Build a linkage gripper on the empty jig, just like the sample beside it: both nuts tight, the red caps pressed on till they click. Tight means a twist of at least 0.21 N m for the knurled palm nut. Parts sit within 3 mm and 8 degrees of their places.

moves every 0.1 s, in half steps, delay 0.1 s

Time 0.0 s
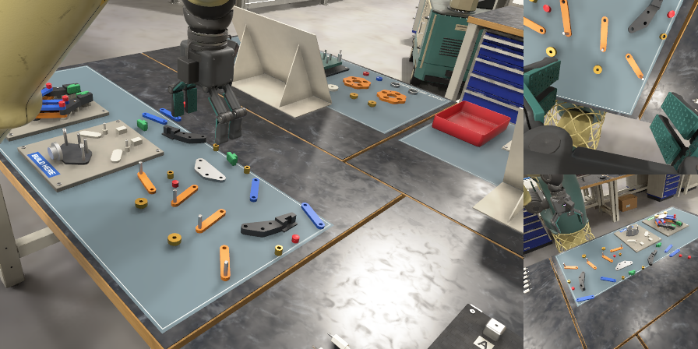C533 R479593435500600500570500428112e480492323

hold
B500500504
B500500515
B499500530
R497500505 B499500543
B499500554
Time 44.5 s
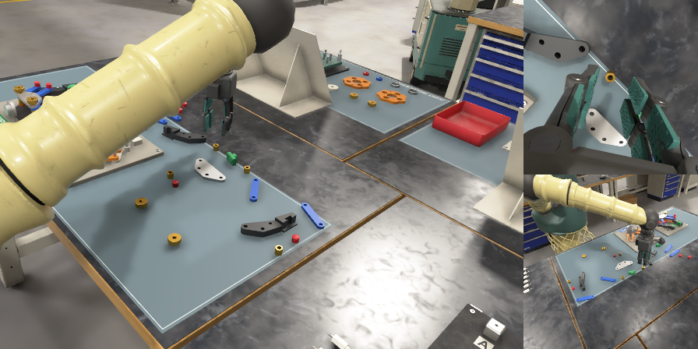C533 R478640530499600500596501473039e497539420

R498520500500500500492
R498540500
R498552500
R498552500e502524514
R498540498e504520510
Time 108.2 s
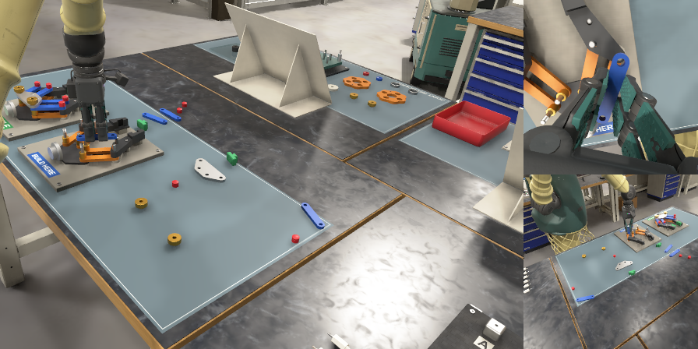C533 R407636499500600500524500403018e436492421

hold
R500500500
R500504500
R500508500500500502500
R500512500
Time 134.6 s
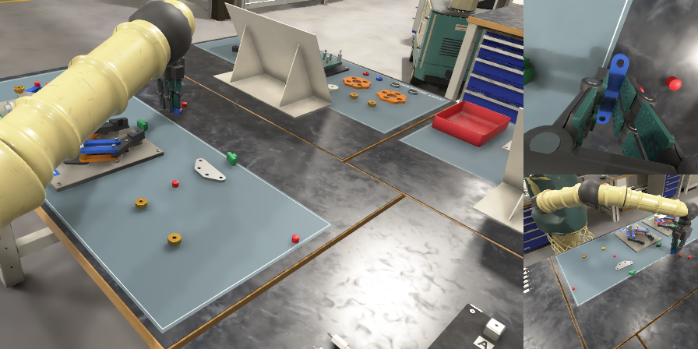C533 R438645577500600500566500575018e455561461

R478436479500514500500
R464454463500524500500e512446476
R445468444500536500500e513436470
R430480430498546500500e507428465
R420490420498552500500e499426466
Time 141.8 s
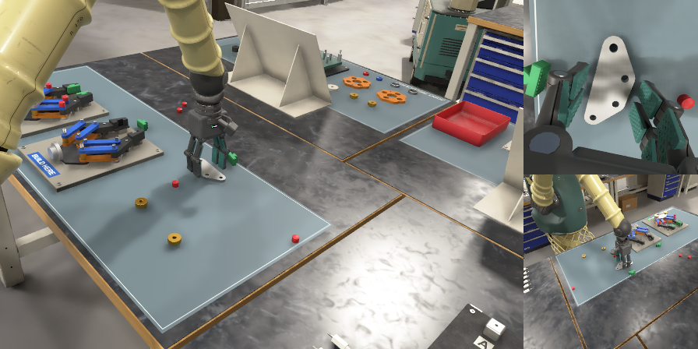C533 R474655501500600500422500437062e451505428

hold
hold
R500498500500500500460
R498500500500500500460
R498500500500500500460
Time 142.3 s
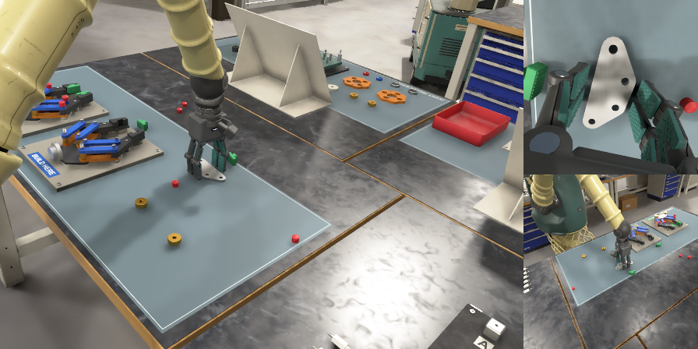C533 R474655501500600500422500437046e451505428

R500500500500500500460
R500500500500500500490
R500500500500500500490
R500500500500500500490
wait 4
R498472500
R498444500
R494424499500494500500
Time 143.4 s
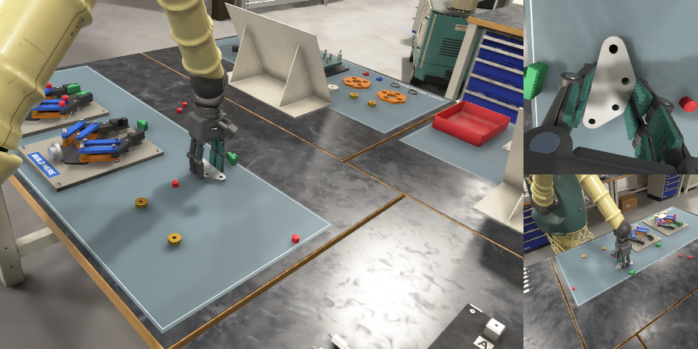C533 R474652501500600500422500437047e450502425

R488422500500486500500e495462456
R470434503500466500500e504468459
R452452504500444500500e509478466
R442470505498432500500e514488475
R440484505498428500500e523498482
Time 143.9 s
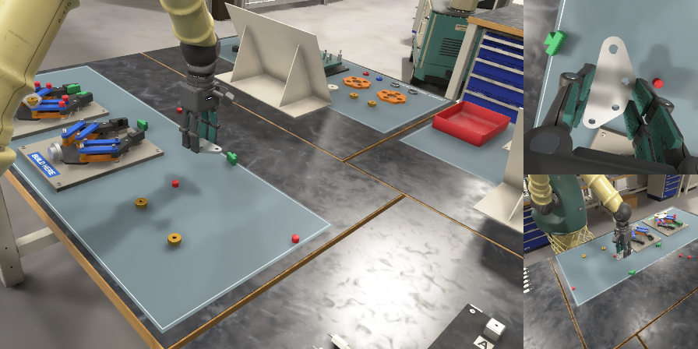C533 R466635501500600500447501415047e450494416

R440492505500424502500
R440496505500424502500
R438498506500424502500
R436500506498424500500e528514500
R438500506498426500500e531518501
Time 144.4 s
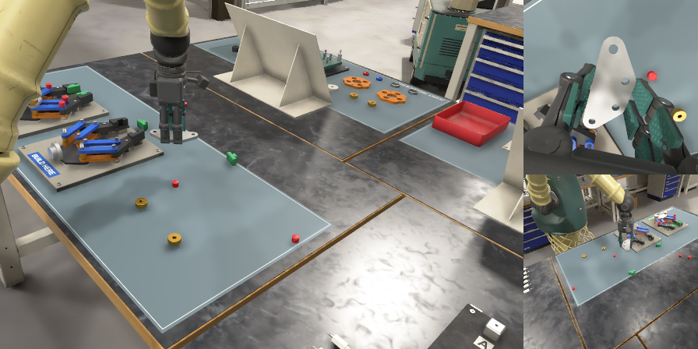C533 R451633503500600500510500400047e455495414

R440500503500426502500
R438500504500424502500
R438500504500424500500
R438500506500424500500e524524512
R438500506498426502500e529528516
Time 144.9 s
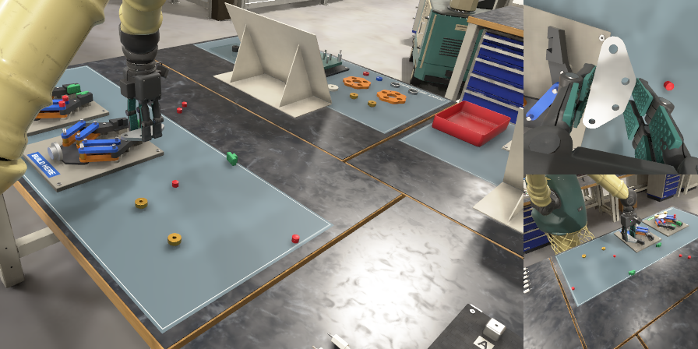C533 R432633504501600500579500439047e462501416

R440500503498426502500e523528517
R438500504500424502500e517528520
R436500504500424500500e513528520
R438500506500424500500e510528525
R438500506500424502500e510530525
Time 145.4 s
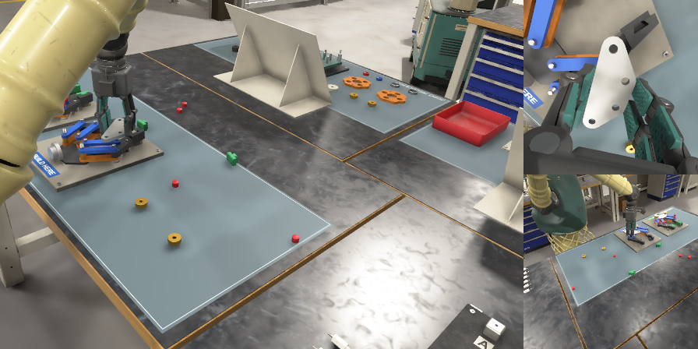C533 R415633505501600500600499507047e466508422

R436500504498426502500e506530527
R428500503500428500500e495528533
R424502506500436500500
R434510506500460502500
R454514503500482502500
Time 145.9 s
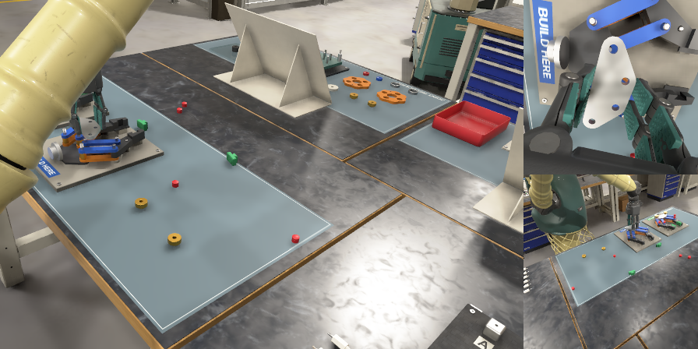C533 R396633507501600500575500567047e464515431

R478512500
R494506501
R500502500
hold
hold
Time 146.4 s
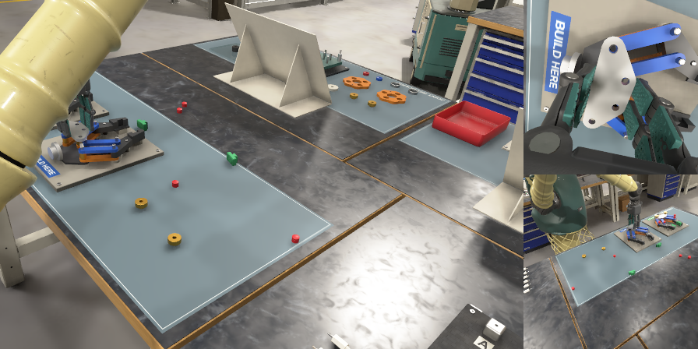C533 R392636507500600500572500570047e462516432

hold
R500502500
R500506500500500502500
R500510498
R502510498
R500510500
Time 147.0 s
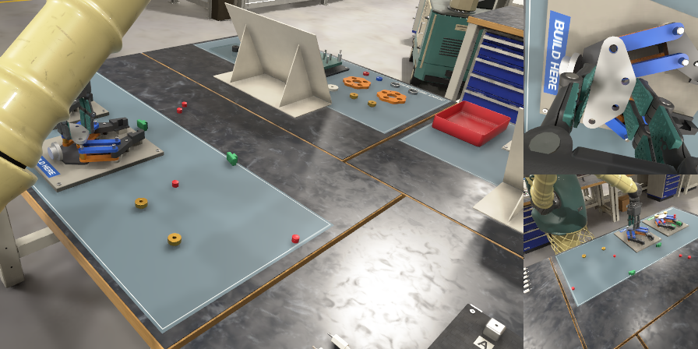C533 R393638507499600500572501570047e462517433

R498510500
R500510500
R500510500e505510503
R500512500
R500512500
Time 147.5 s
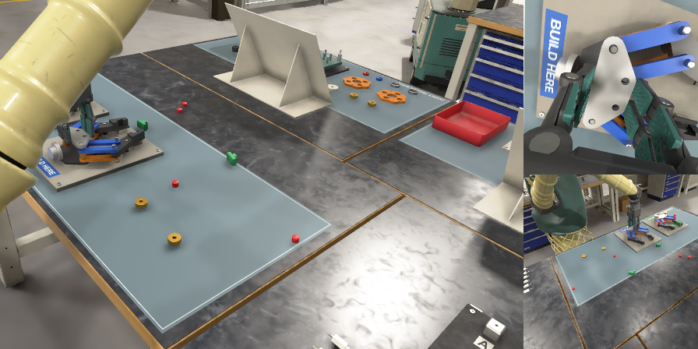C533 R392641507499600500572500570047e462518434

R498508498
R500504498500500500510
R500502500500500500508
R500500500
hold
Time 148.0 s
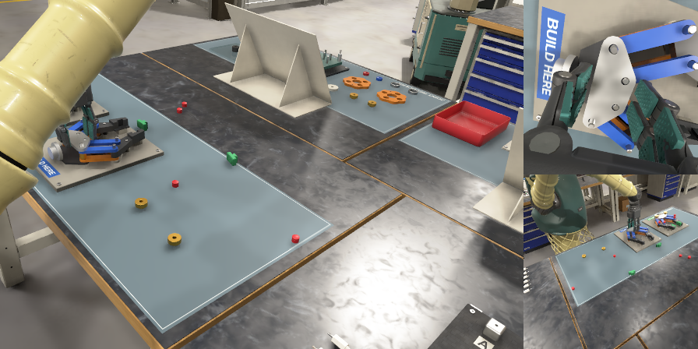C533 R392643507499600500572500570055e462519435

hold
hold
R500478498
R503458495500498500495
R518454483500492500500
R535464466500482500500e548490458
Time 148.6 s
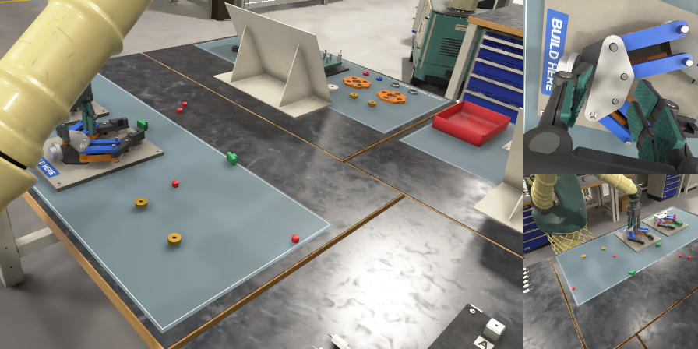C533 R393637506499600500571500571055e464516430

R555478449500460500500e575504448
R567492437500440500500e590518441
R574498430498430500500e595526434
R576500427498428498500e592530429
R577500427500426498500e591532421
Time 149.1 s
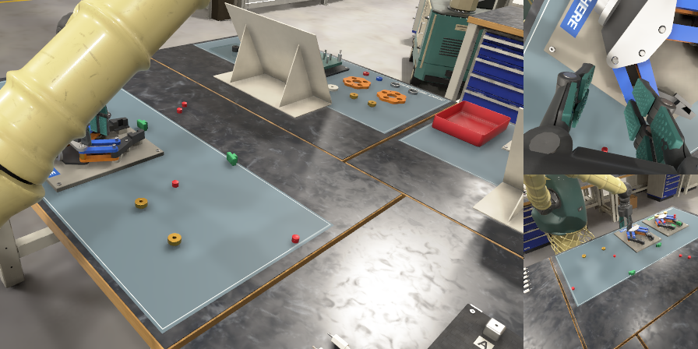C533 R410633490499600501529500596050e488520413

R577500427498426498500e588536419
R577506427498426498500e584542418
R576516429498426498500e578548417
R572524430500432498500e572552416
R569526434500440498500e564552417
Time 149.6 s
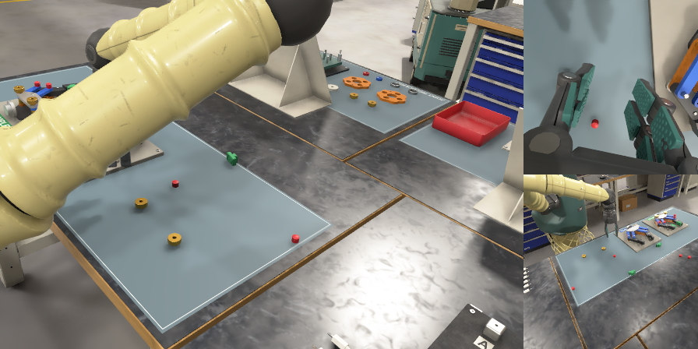C533 R431635470500600500460499592050e511533389

R555524449498460498500
R535518466498482498500
R516510483
R505502493
hold
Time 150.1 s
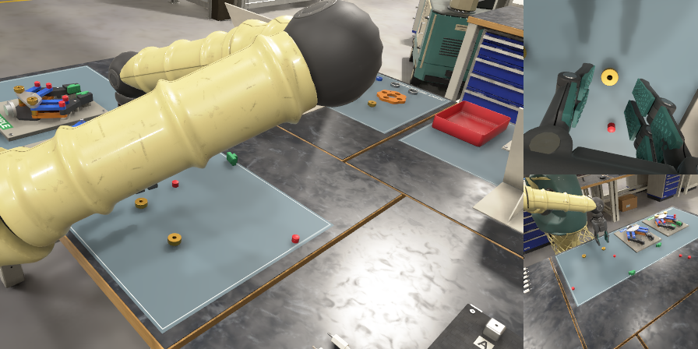C533 R442640460500600500438500579050e518539378

R500500500500500500500
R500504502500500500492
R498520502
R498538502
R498552502e502520524
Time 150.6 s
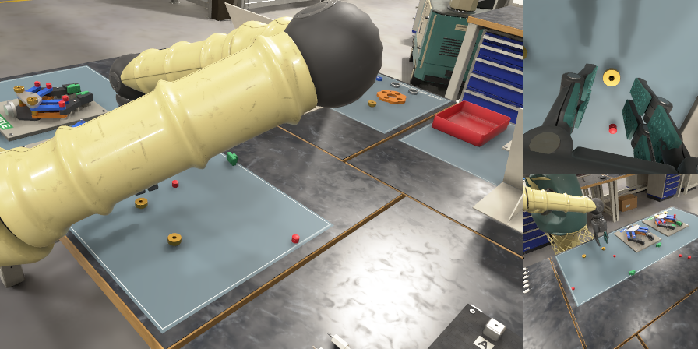C533 R442643460500600500439500579042e518540380

R500554500e504524524
R500542500
R498526498
R498512500
hold
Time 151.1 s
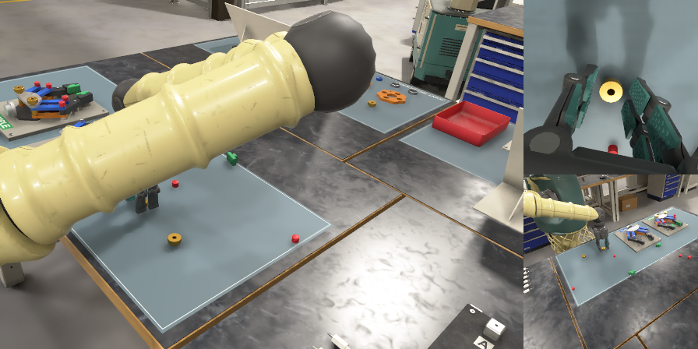C533 R442654460500600500439500579042e519543384

R500500500
R500500498500498500460
R498500500500498500460
R498500500500500500462
hold
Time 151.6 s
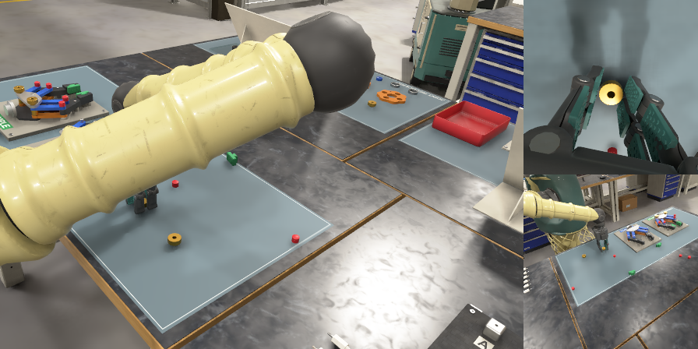C533 R442654460500600500438500578025e519544385

hold
hold
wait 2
R500472500
R500444500e500484476
R496430503500498500500e498480474
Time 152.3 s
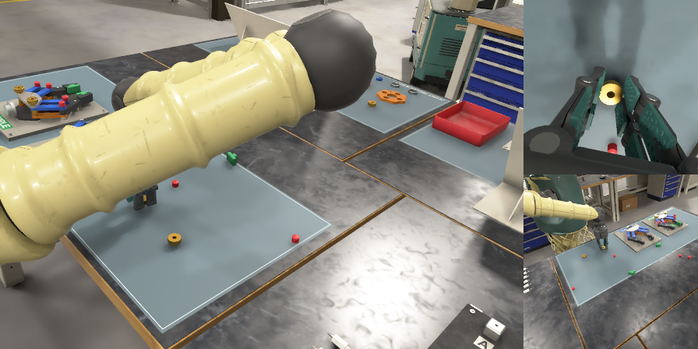C533 R442648460500600501438500579025e519542382

R493432505500494500500e493476483
R480440517498484500500e486474504
R468452527498472500500e480476527
R454466540500460498500e470478551
R441478550500450500500
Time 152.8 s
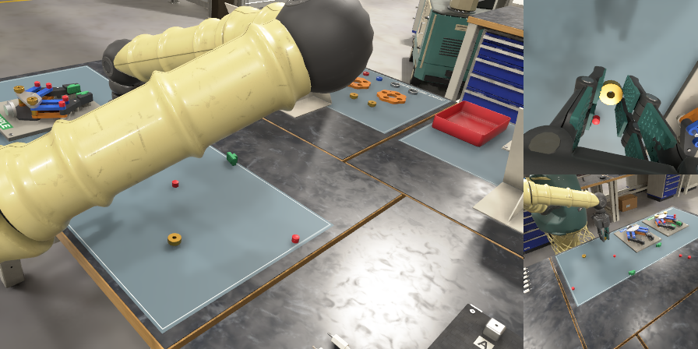C533 R437634465500600500426500567025e516537382

R425490561500440502500
R414496570500432502500e447494600
R409500575500428500500e444504604
R407502578502426502500e439510603
R409502575502432502500e440514595
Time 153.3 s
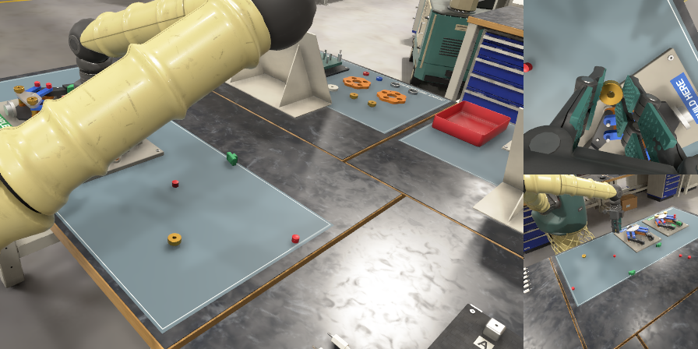C533 R415632483501600499401501512025e502533407

R418502568502442502500e442516584
R439510548502464502500e457514560
R462516530502486502500e472512539
R484512513
R497506505
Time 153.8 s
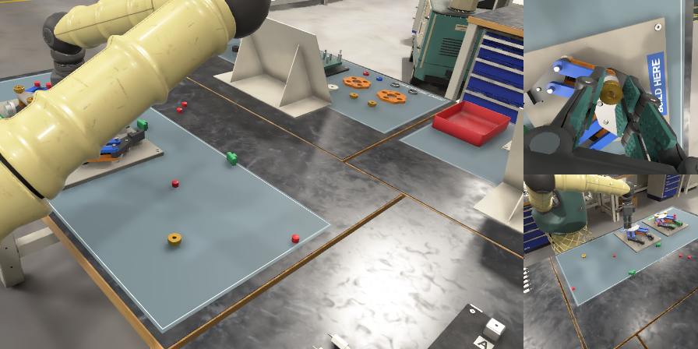C533 R398635497500600500403500476025e488537428

R502504500500500500500
hold
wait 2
R500502500
R502506500
R504510499
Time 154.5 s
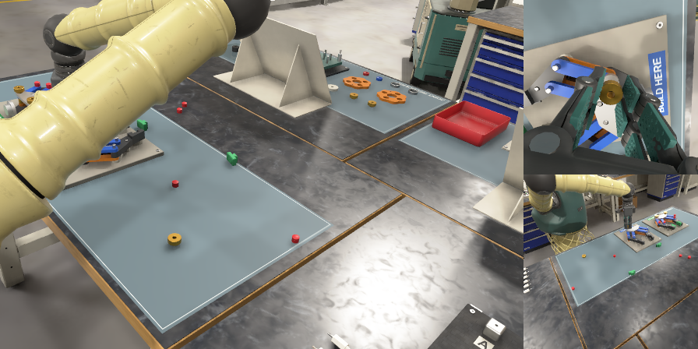C533 R398636497500600500403500475025e488537428

R502510500502500500500
R500510500
R498508498
R498508500
R500504500
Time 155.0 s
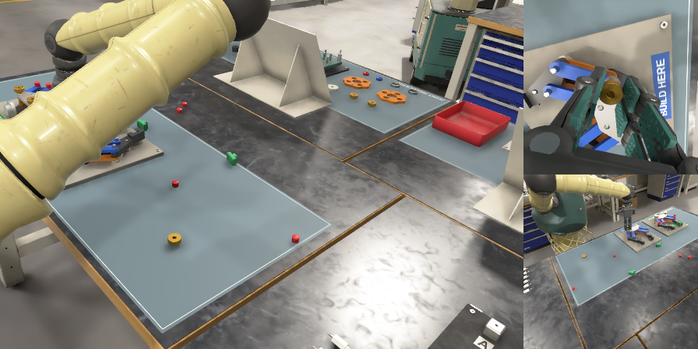C533 R399638497500600501403500476025e488538429

hold
hold
R500502500500544500500
R500502500498588500500e482474499
R500502500498602500500
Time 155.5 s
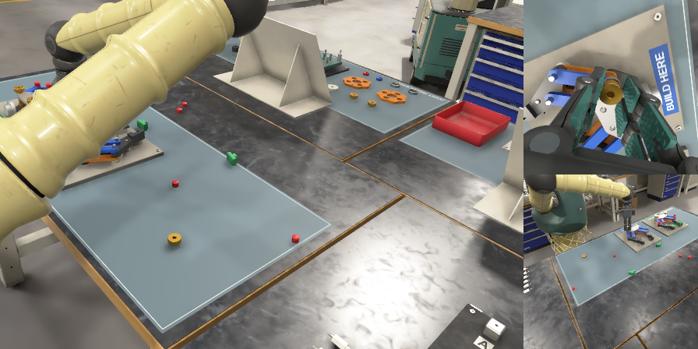C533 R399638497500600501400500498025e487537429

R500502500500604500500e477466498
R500502500500606498500
R500502500500608498500e469460497
R500502500500608498500
R500502500500608498500
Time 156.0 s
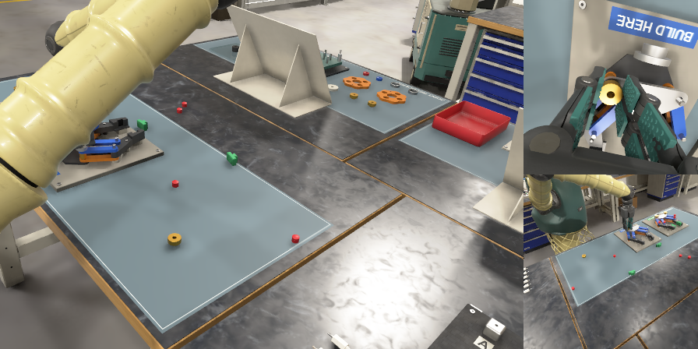C533 R399638497499600500454500589025e478524427

R500502500500608498500e457452495
R500500500500608498500
R502500500500608498500e448450494
R502500500500608498500
R502500500500608498500e436448494
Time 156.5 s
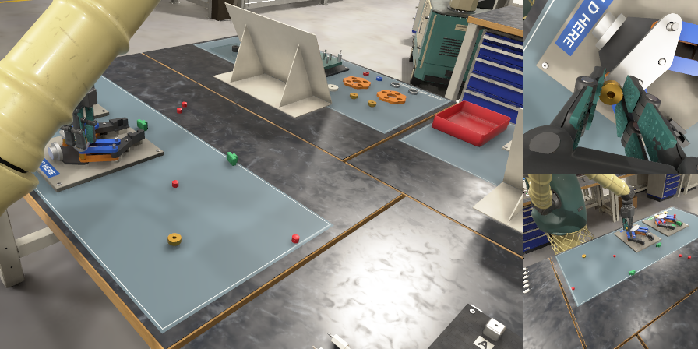C533 R398639497499600500553500585025e465511425

R502500500500608498500
R502500500500608498500e424450496
R504500499500608498500
R504500499500608498500e416456493
R504500499500608498500
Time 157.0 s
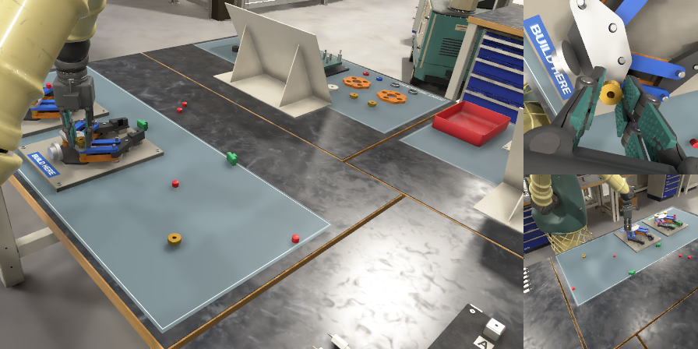C533 R398639497499600501600501508025e450500424

R504500499500608498500
R504500499497608496500e406468495
R504500499497608496500
R506498499500608498500
R506498499499608496500e400480494
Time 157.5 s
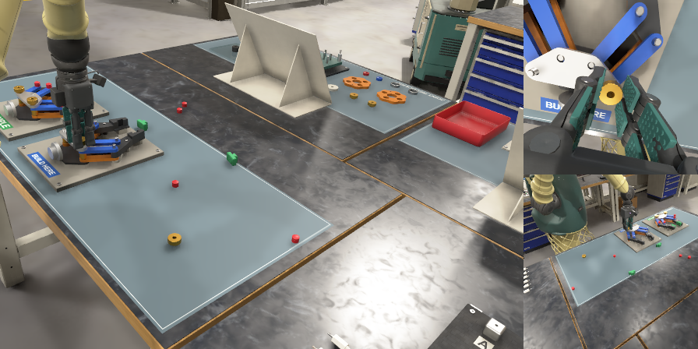C533 R398639497498600500549501413025e421490422

R506498499499610496500
R506498499499608496500
R506498499499604496500e402496495
R506498499499572496500
R506498499499528496500
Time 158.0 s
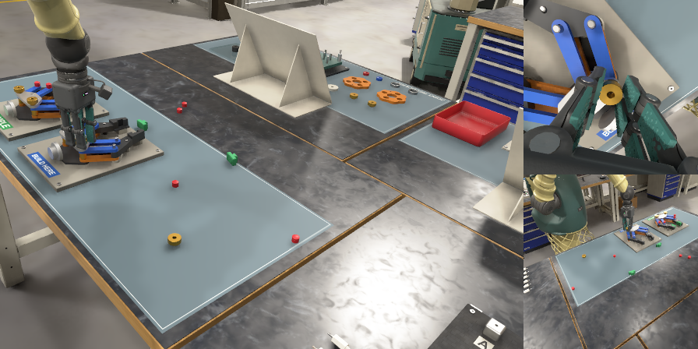C533 R398639497499600500459500409025e399488421

R504498499
hold
R504498499500498498510
R504498499500496498508
R500498500500492498500
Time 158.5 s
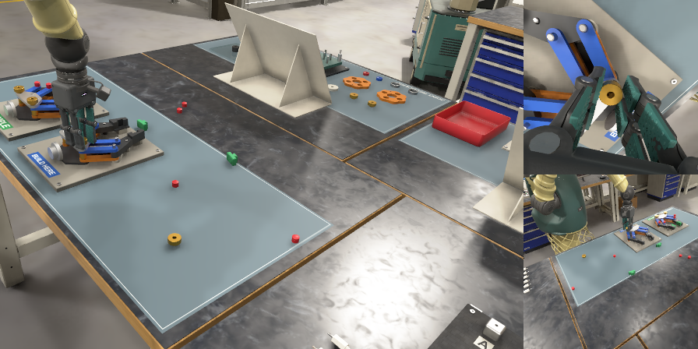C533 R399639497499600500457500410031e398488421

R496500501500458498500
R496500499500418500500e567500503
R498500500498398500500
R500500500498394500500e590510506
R498500500500394500500
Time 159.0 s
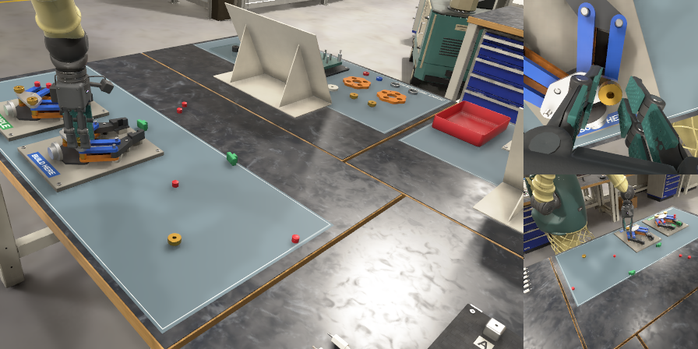C533 R398639497500600500529500404033e414489422

R498500498500394500500
R500500500498394500500e594522507
R500502500498394500500
R500502500500394502500
R500500498500394502500e590538506
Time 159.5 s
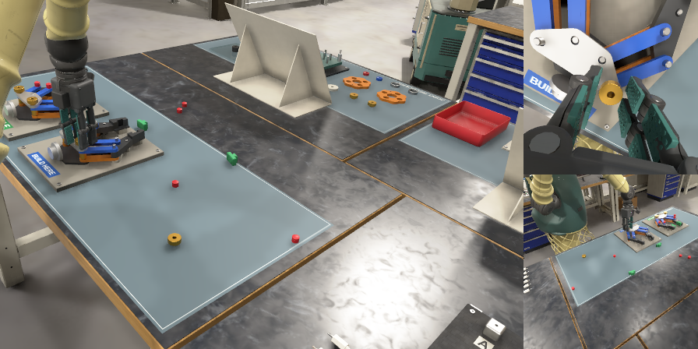C533 R398639497500600500594500465033e434494423

R500498498500394500500
R500500500500394500500e580546509
R498502500498394500500
R498502500498394500500e572552509
R498500500500394500500
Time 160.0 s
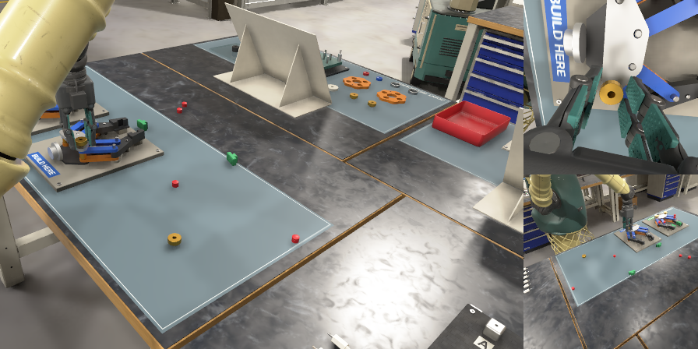C533 R398639497500600500572500570033e461508426

R498500500500394500500e562552506
R498500500500394500500
R500502500500394502500
R500502500498394500500e548550507
R498500500500394500500
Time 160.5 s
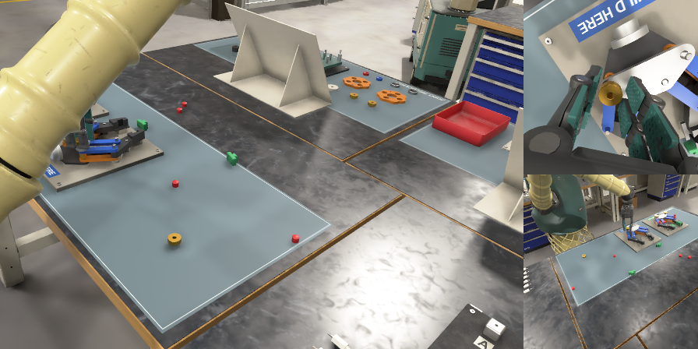C533 R398639497500600500478500597033e476522427

R498500500500394500500e539546506
R498500498500394500500
R500502498498394500500e531544505
R500500500498394500500
R498500500500396500500e525540504
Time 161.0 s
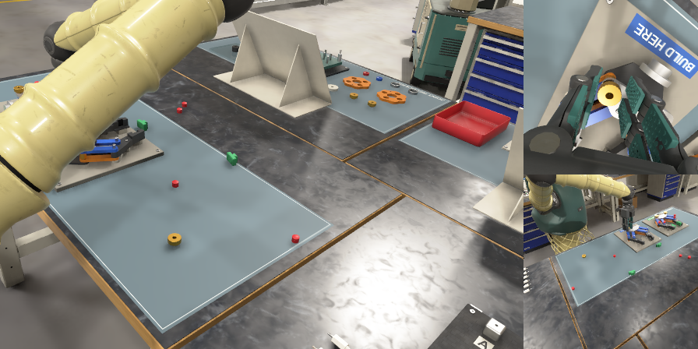C533 R398639497500600500405500532033e485534429

R498500500500400500467
R500502500500428500500
R500500500500468502500
R496500499500522502500e498498500
R496500499500572500500
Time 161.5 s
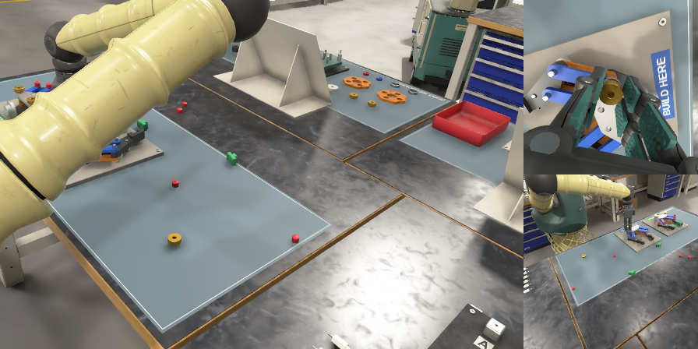C533 R399639497500600501402500482025e488538429

R496500499500598500500e480470499
R496500499500604500500
R496500499500606500500
R496500499500610500500e471460496
R496500499500610500500
